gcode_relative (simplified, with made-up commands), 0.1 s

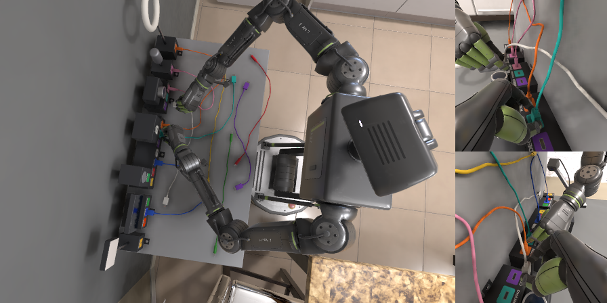R 579 -164 83, 79 6 -61, -7 100 1, 7, tips 16 31 124, 16 62 125, 6 44 65, -10 42 57, -22 41 52. L 622 -38 47, 79 -4 -61, 5 100 -1, 6, tips 16 -33 124, 16 -63 126, 7 -45 63, -10 -43 56, -22 -42 51. Base. Camera 339 145 1131, 2 -14 -99, -99 -15 1

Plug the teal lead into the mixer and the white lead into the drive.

T1 G91 G1 X0.0 Y0.0 Z0.0 A0.0 B0.0 C0.0 S0.0
T2 G91 G1 X-0.8 Y-1.4 Z2.1 A0.0 B0.0 C0.0 S4.5
T2 M100 (thumb) -0.1 5.3 1.0
T2 M100 (index) -0.7 -5.0 0.9
